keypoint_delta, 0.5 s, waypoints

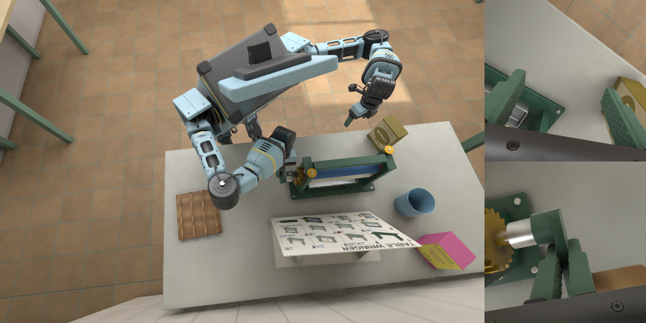R 144 983 337, 2 92 -38, -100 -1 -9, 9. L 467 888 548, 0 100 0, 88 0 47, 80. Base. Camera 1962, -2 93 38, 100 2 0

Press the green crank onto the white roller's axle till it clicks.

R510499501495500500513500501 L500500500 B500500500
